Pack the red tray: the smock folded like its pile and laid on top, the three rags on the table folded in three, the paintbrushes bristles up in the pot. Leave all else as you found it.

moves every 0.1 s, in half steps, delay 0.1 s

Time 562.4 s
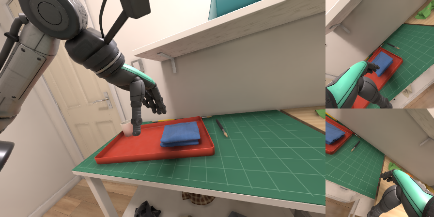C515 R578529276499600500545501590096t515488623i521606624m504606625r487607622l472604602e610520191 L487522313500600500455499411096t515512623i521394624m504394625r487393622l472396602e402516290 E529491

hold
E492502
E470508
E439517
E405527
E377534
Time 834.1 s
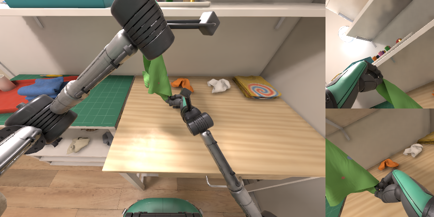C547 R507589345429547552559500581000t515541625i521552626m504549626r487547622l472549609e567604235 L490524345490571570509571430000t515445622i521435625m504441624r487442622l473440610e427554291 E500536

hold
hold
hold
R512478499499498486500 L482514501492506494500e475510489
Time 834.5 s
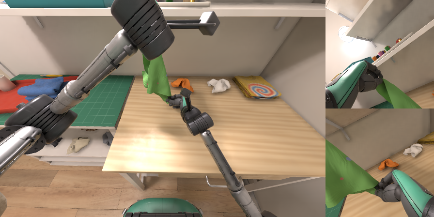C547 R507589345429547552559500581000t516543625i522552626m505549626r487547622l472549609e567604235 L490524345490571570509571430000t515445622i521435625m504441624r487442622l473440610e427554291 E500536

R524458501499496472500 L466530504483512489500e455526478
R528446501498494464500 L456538504481514485500e447536473
R528450499498492464500 L456538504481514487500
R528448501498492464500 L456536506479516487500
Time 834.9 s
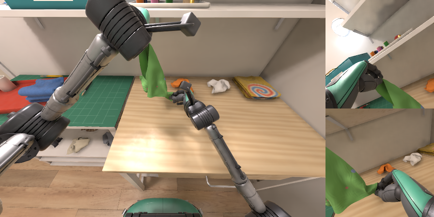C547 R512581345438560549555489583000t516543625i522552626m505549626r487547622l472549609e573601245 L484530345502578563509562422000t515445622i521435625m504441624r487442622l473440610e417561285 E500536

R526446501498492464500 L458536506479516487500
R520446499500492466500 L460538504479514485500
R514446499504492466500e525466549 L462536504479512485500
R508444500508490468500e524466545 L466534504481510485500
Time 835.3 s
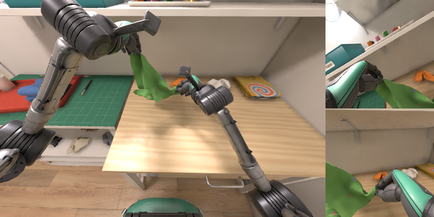C547 R517571345452574547545475586000t516543625i522552626m505549625r487547622l472549609e577595256 L476538345517585550506549413000t515445622i521435625m504441625r487442622l473440610e409567277 E500536

R502442498512488469500e522468539 L468536504481510483500t504478488i499517495m500508497r500501500l500501500
R500442498514488469500 L468538504479510483500
R498440498514488469500t503531484 L468536506479510483500i499518494
R496440498514488469500 L470536506479508483500t504477488m501508497r500501500l500501500
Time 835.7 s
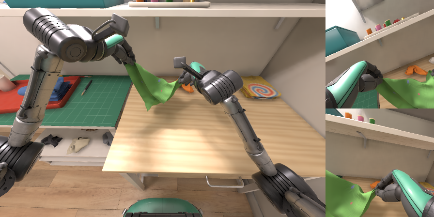C547 R518561346463578551533460586000t516544624i522552626m505549625r487547622l472549609e580590262 L470546345530588538505538408000t515445622i521435625m503441625r487443622l473441610e404571271 E500536

R496440498517488471500 L470536506479508483500
R498440498517488471500 L470536506479510485500
R498444496515490471500 L472534503481510485500
R498464498509494482500 L484520503490506491500
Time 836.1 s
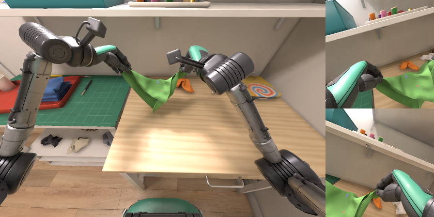C547 R518548346476578558515444582000t516544624i522551626m505549625r487547622l472549609e582583270 L465553346543588522502523403000t514445622i521435625m503441625r487443622l473442610e401574265 E500536

L494508500496502496500
hold
hold
hold
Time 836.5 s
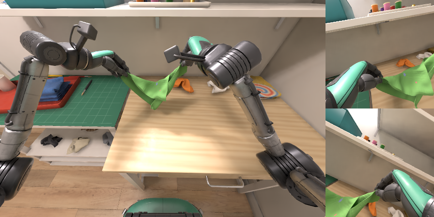C547 R518544346480577560508440580000t515544624i522551626m505549625r487547622l472549609e583580272 L463556346548586517501518402000t514445622i521435625m503441625r487443622l473442610e400576263 E500536

hold
hold
hold
hold
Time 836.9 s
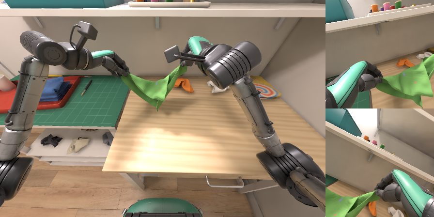C547 R518544346480577560508440580000t515544624i522551626m505549625r487547622l472549609e583580272 L463556346548586517501519402000t514445622i521435625m503441625r487443622l473442610e400576263 E500536

hold
hold
hold
hold
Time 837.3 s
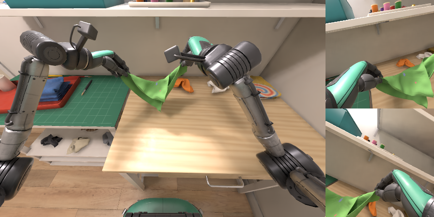C547 R518544346480577560508440580000t515544624i522551626m505549625r487547622l472549609e583580272 L463556346548586517501519402000t514445622i521435625m503441625r487443622l473442610e400576263 E500536

hold
Lt503485492i500514496m501505498r500498500l499498500
Lt502508500i500504498m501496499r500491500l499490500
Lt501525503i500494500m500488500r501489500l499485500
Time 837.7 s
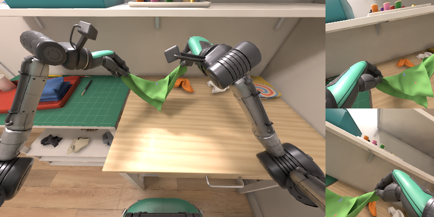C547 R518544346480577560508440580000t515544624i522551626m505549625r487547622l472549609e583580272 L463556346548586517501519402000t515445622i521435626m504441625r487442622l472440610e400576263 E500536

Lt500535503i499490500m500487500r501486500l501489500
Lt500529502m500488501l501491499
Lm500495500r500493500
Lt500505499i500499500
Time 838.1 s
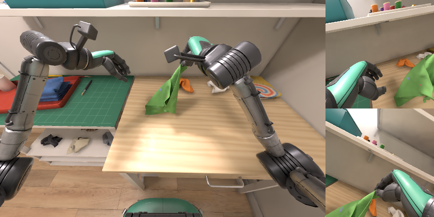C547 R518544346480577560508440580000t515544624i522551626m505549625r487547622l472549609e583580272 L463556346548586517501519402038t515479625i521426625m504426625r488427622l473426609e400576263 E500536

hold
hold
hold
hold
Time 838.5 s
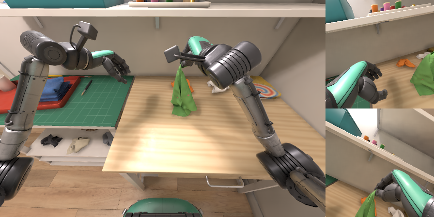C547 R518544346480577560508440580000t515544624i522551626m505549625r487547622l472549609e583580272 L463556346548586517501519402040t515481624i521426625m504426625r488425622l473424609e400576263 E500536

hold
hold
R496480502506494492500 L492512498494502490500t500499500r500501500
R492460504509490486500 L484526497485506481500
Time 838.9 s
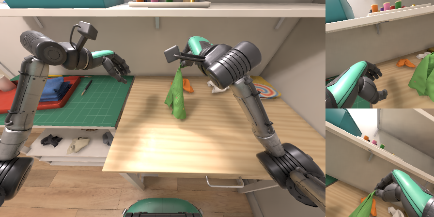C547 R518544346480577560508440580000t515544624i522551626m505549625r487547622l472549609e583580272 L463556346548586517501519402040t515481624i521426625m504426625r488425622l473424609e400576263 E500536

R490452506513488481500e511468523 L478534497481508475500t500495500i500503500m500501500
R490454506513488481500e511466521 L478534497481508475500t500499500i500501500l500501500
R494454506513488481500 L482534495483508475500t500497500i500502500
R494454504511490483500 L484530495483508477500t500502500i500499500
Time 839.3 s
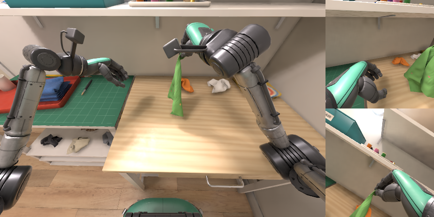C547 R516535347484574565494433574000t515544624i522551626m505549625r487547622l472549609e585574276 L459562344562578505498507400036t515478624i521427625m504427625r488426622l473424609e400580258 E500536

R496470502507494490500 L488520497489506485500
hold
hold
L502498500
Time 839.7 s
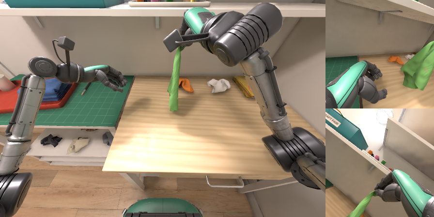C547 R516529348486571569486430570000t515544624i522551626m505549625r487547622l472549609e585570279 L457566343571570496494501400038t515480624i521427625m504427625r488426622l473425609e401582255 E500536

hold
hold
hold
hold
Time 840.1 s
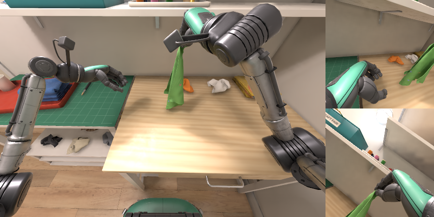C547 R516529348486571569486430570000t515544624i522551626m505549625r487547622l472549609e585571279 L457566343571571496494501400038t515480624i521427625m504427625r488426622l473425609e401582255 E500536

hold
hold
hold
hold
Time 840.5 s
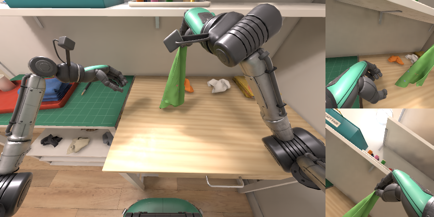C547 R516529348486571569486430570000t515544624i522551626m505549625r487547622l472549609e585571279 L457566343571571496495501400038t515480624i521427625m504427625r488426622l473425609e401582255 E500536

hold
hold
hold
hold
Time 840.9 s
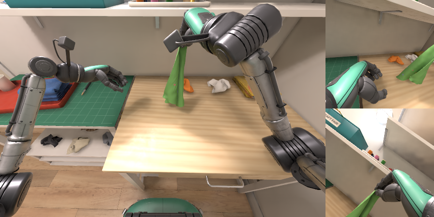C547 R516529348486571569486430570000t515544624i522551626m505549625r487547622l472549609e585571279 L457566343571571497495501400038t515480624i521427625m504427625r488426622l473425609e401582255 E500536

hold
hold
hold
hold
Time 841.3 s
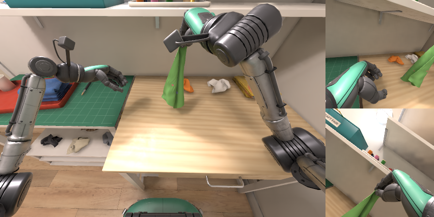C547 R516529348486571569486430570000t515544624i522551626m505549625r487547622l472549609e585571279 L457566343571571497495501400038t515480624i521427625m504427625r488426622l473425609e401582255 E500536

hold
hold
hold
hold
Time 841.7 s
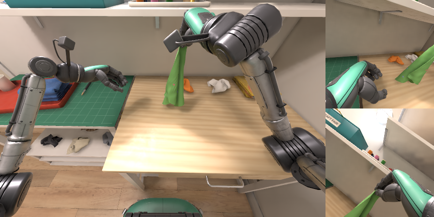C547 R516529348486571569486430570000t515544624i522551626m505549625r487547622l472549609e585571279 L457566343571571497495501400038t515480624i521427625m504427625r488426622l473425609e401582255 E500536

hold
hold
hold
hold
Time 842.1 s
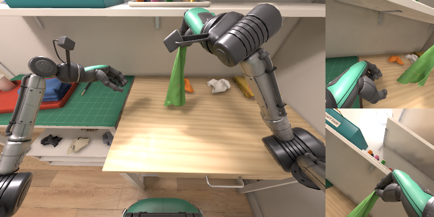C547 R516529348486571569486430570000t515544624i522551626m505549625r487547622l472549609e585571279 L457566343571571497495501400038t515480624i521427625m504427625r488426622l473425609e401582255 E500536

hold
hold
hold
hold
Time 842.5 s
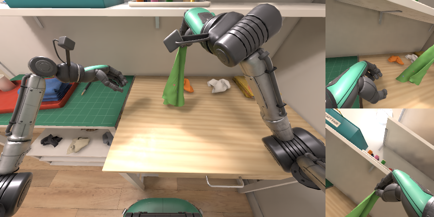C547 R516529348486571569486430570000t515544624i522551626m505549625r487547622l472549609e585571279 L457566343571571497495501400038t515480624i521427625m504427625r488426622l473425609e401582255 E500536

hold
hold
hold
hold
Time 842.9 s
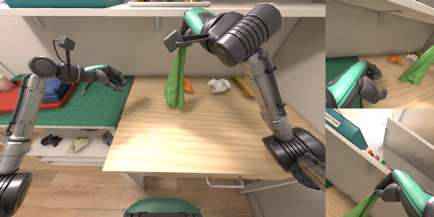C547 R516529348486571569486430570000t515544624i522551626m505549625r487547622l472549609e585571279 L457566343571571497495501400038t515480624i521427625m504427625r488426622l473425609e401582255 E500536

hold
hold
hold
hold
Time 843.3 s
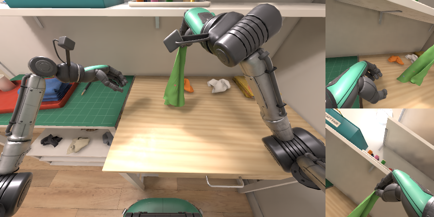C547 R516529348486571569486430570000t515544624i522551626m505549625r487547622l472549609e585571279 L457566343571571497495501400038t515480624i521427625m504427625r488426622l473425609e401582255 E500536

hold
hold
hold
hold
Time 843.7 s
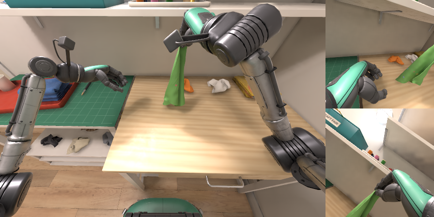C547 R516529348486571569486430570000t515544624i522551626m505549625r487547622l472549609e585571279 L457566343571571497495501400038t515480624i521427625m504427625r488426622l473425609e401582255 E500536

hold
hold
hold
hold
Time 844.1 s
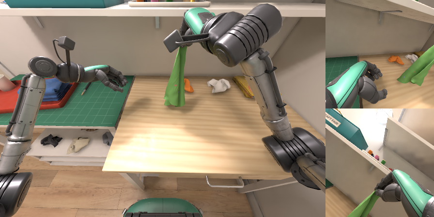C547 R516529348486571569486430570000t515544624i522551626m505549625r487547622l472549609e585571279 L457566343571571497495501400038t515480624i521427625m504427625r488426622l473425609e401582255 E500536

hold
hold
hold
hold
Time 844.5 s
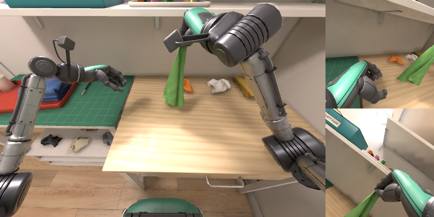C547 R516529348486571569486430570000t515544624i522551626m505549625r487547622l472549609e585571279 L457566343571571497495501400038t515480624i521427625m504427625r488426622l473425609e401582255 E500536

hold
hold
hold
hold
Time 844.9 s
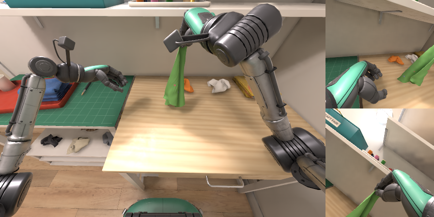C547 R516529348486571569486430570000t515544624i522551626m505549625r487547622l472549609e585571279 L457566343571571497495501400038t515480624i521427625m504427625r488426622l473425609e401582255 E500536

hold
hold
hold
hold
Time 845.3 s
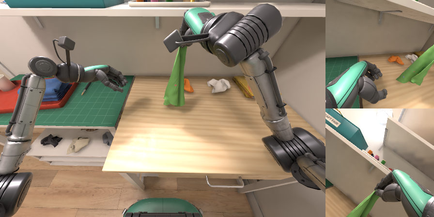C547 R516529348486571569486430570000t515544624i522551626m505549625r487547622l472549609e585571279 L457566343571571497495501400038t515480624i521427625m504427625r488426622l473425609e401582255 E500536

hold
hold
hold
hold
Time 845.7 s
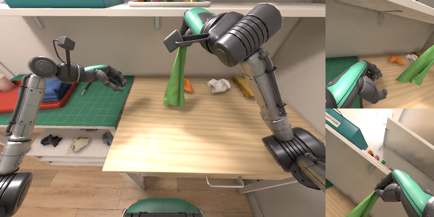C547 R516529348486571569486430570000t515544624i522551626m505549625r487547622l472549609e585571279 L457566343571571497495501400038t515480624i521427625m504427625r488426622l473425609e401582255 E500536

hold
hold
hold
hold
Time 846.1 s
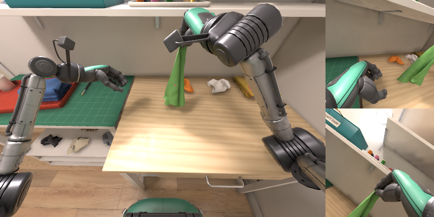C547 R516529348486571569486430570000t515544624i522551626m505549625r487547622l472549609e585571279 L457566343571571497495501400038t515480624i521427625m504427625r488426622l473425609e401582255 E500536

hold
hold
hold
L504500500
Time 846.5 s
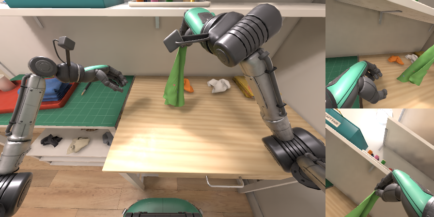C547 R516529348486571569486430570000t515544624i522551626m505549625r487547622l472549609e585571279 L457566343571571497495501400038t515480624i521427625m504427625r488426622l473425609e401582255 E500536

L526504499
L552508499
L564510499
L566510499
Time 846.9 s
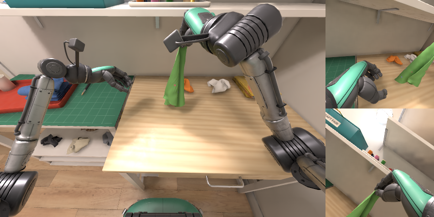C547 R516529348486571569486430570000t515544624i522551626m505549625r487547622l472549609e585571279 L466568344571571496494500400038t515480624i521427625m504427625r488426622l473425609e404584257 E500536

L564510499
L564510497
L564512497
L562512499
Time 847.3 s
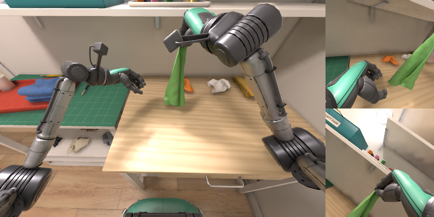C547 R516529348486571569486430570000t515544624i522551626m505549625r487547622l472549609e585571279 L480570344571571496494500400038t515480624i521427625m504427625r488426622l473425609e410585261 E500536

L558512499
L554512497
L546514498
L540516498
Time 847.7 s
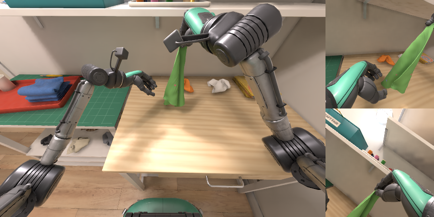C547 R516529348486571569486430570000t515544624i522551626m505549625r487547622l472549609e585571279 L490573344571571496494501400038t515480624i521427625m504427625r488426622l473425609e414587263 E500536

L536516498
L536516498
L536518496
L532516496
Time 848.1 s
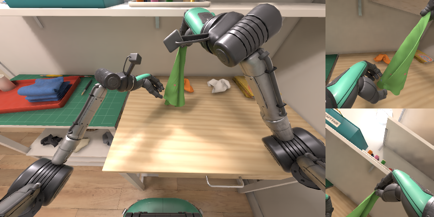C547 R516529348486571569486430570000t515544624i522551626m505549625r487547622l472549609e585571279 L498576345571570496494501400038t515480624i521427625m504427625r488426622l473425609e419588264 E500536

L520510497
hold
L500500500
hold
hold
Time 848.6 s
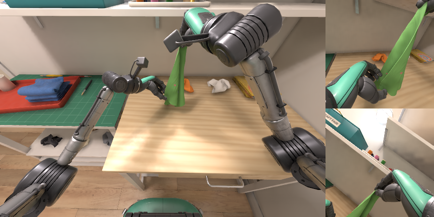C547 R516529348486571569486430570000t515544624i522551626m505549625r487547622l472549609e585571279 L501578344571570497494501400038t515480624i521427625m504427625r488426622l473425609e421589264 E500536

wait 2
Li500501500r500502500l500502500
Lt500496500i500505500m500504500r500506500l500506500
hold
Li500505500m500504500r500506500l500505500
Lt500497500i500505500m500504500r500506500l500505500
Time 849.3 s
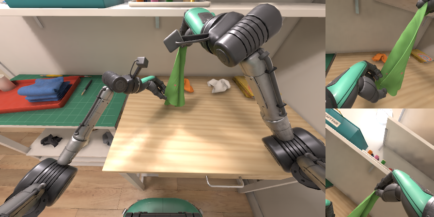C547 R516529348486571569486430570000t515544624i522551626m505549625r487547622l472549609e585571279 L501578344571571497494501400031t515477624i521431625m504430625r488431622l472430609e421589264 E500536

Lt500497500i500505500m500504500r500506500l500505500
Lt500497500i500505500m500504500r500506500l500505500
Lt500497500i500505500m500504500r500506500l500505500
Lt500496500i500505500m500504500r500506500l500505500
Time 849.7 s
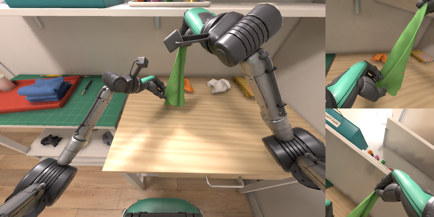C547 R516529348486571569486430570000t515544624i522551626m505549625r487547622l472549609e585571279 L501578344571571497494501400023t515473624i521437625m504435625r488439622l472436609e421589264 E500536

Li500505500m500505500r500506499l500504500
Lt499496500i500505500m500505500r500506499l500505500
Lt499496500i500506500m500505500r500505500l500504500
Lt500496500i500506500m500505500l500505500
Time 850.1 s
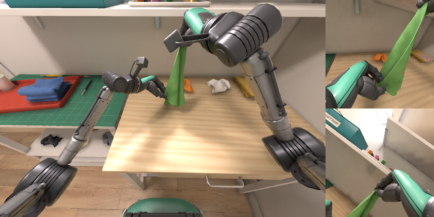C547 R516529348486571569486430570000t515544624i522551626m505549625r487547622l472549609e585571279 L501578344571571497494501400012t515469624i521443626m504441625r488447621l472442609e421589264 E500536

Lt500496500i500506499m500505500r500504500l500505500
Lt500496500i500506499m500505500r500505500l500505500
Lt500495500i500505499m500505500l501505500
Lt500495500m500505500
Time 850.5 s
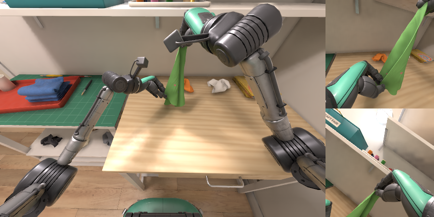C547 R516529348486571569486430570000t515544624i522551626m505549625r487547622l472549609e585571279 L501578344571571497494501400001t515465624i521450625m504448625r488452622l472449609e421589264 E500536

Lt500494500m500505500
Lt500493500m500504500
Lt500492500i500504499
Lt501489497i500506498m500503499
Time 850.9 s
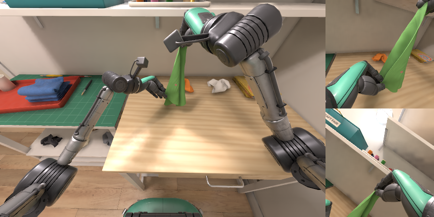C547 R516529348486571569486430570000t515544624i522551626m505549625r487547622l472549609e585571279 L501578344571571497494501400000t515462626i521449626m504451626r488453622l473451609e421589264 E500536

Lt502477490i499514494m501507496
Lt504466483i497519491m501510494
Lt504466483i496519491
hold
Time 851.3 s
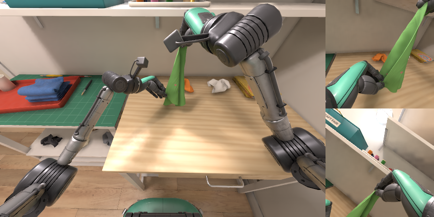C547 R516529348486571569486430570000t515544624i522551626m505549625r487547622l472549609e585571279 L501578344571571497494501400000t515458624i524450626m503455624r488453622l473451609e421589264 E500536

hold
Li496520490
hold
hold
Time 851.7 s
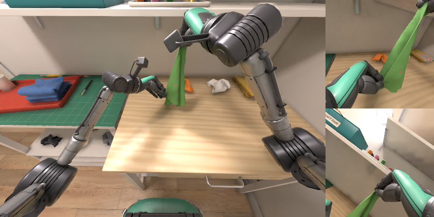C547 R516529348486571569486430570000t515544624i522551626m505549625r487547622l472549609e585571279 L501578344571571497494501400000t514457624i523449626m503455624r488453622l473451609e421589264 E500536

R506502504500498496500 L486486503508498510500
R512506505500498494500 L474472507519496519500
R516508507500498492500 L470466510525496523500
R516508507500498492500 L470468510527496525500
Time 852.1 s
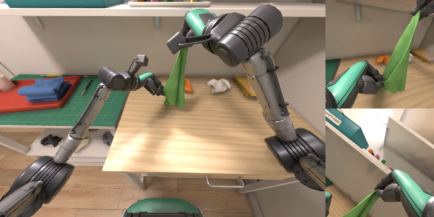C547 R517530349487572569483430570000t515544624i522551626m505549625r487547622l472549609e586570278 L498575346564577504496508400000t514457624i523449626m503455624r488453622l473451609e419588265 E500536

R516508507500498492500 L470466508527496525500
R516510507498500492500 L470464510525496523500
R514512505498500492500 L472464509525496523500
R512516505500498494500 L472462509525496523500
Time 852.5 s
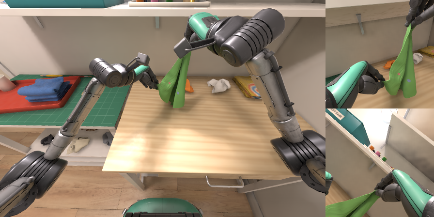C547 R521532351492573568478432570000t515544624i522551626m505549625r487547622l472549609e590570276 L490567348547585522495528404000t514457624i523449626m503455624r488453622l473451609e414583268 E500536

R512518505500498494500 L474460509525494523500
R512518505500498492500 L474460509525494523500
R512518507500498492500 L474460509525496523500
R510518507498498492500 L476460509525496523500
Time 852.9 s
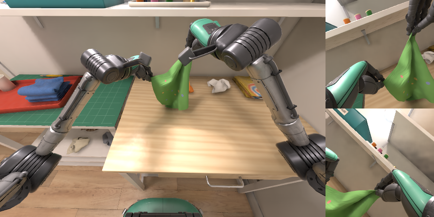C547 R524536352494573568474433570000t515544624i522551626m505549625r487547622l472549609e593571274 L484559351530587539492543410000t514456624i523449626m503455624r488453622l473451609e411578270 E500536

R506518508498500492500 L478460509525496523500
R504518508500500492500 L482460507525496523500
R502518508500498492500 L484462509525496523500
R502518506500498492500 L484464509525496523500e486478509
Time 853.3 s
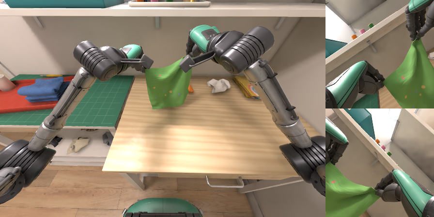C547 R525540354498574567470435570000t515544624i522551626m505549625r487547622l472549609e594571273 L479551353514583555486556418000t514456624i523449626m503455624r488453622l473451609e409574272 E500536

R502518506498498492500 L486462509525496523500e486478507
R500516506498498494500 L486464509525496521500e490482506
R500508504500500496500 L492476504517498513500e494490504
Le498498500
